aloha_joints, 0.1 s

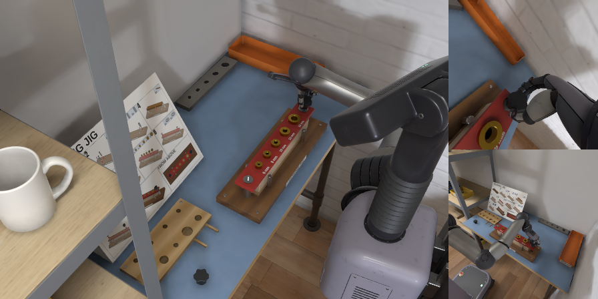R joints 145 111 45 101 37 102 -92, 322 -572 130, 1 2 -100, -17 -99 -2, 37, tips 11 15 104, 20 64 105, 5 65 105, -8 37 46. Torso joints 807. Base. Camera 124 531 1113, 26 -62 -74, -92 -39 0
[2.536, 1.943, 0.782, 1.766, 0.654, 1.779, -1.604, 0.45, 0.011, 0.015, 0.104, 0.020, 0.064, 0.105, 0.005, 0.065, 0.105, -0.008, 0.037, 0.046, 0.807, 0.000, 0.000, 0.000]

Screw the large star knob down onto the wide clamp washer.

[2.672, 1.594, 0.388, 1.485, 1.059, 1.901, -0.930, 0.27, 0.013, 0.027, 0.102, 0.019, 0.058, 0.104, 0.005, 0.058, 0.104, -0.008, 0.037, 0.047, 0.807, 0.000, 0.000, 0.000]
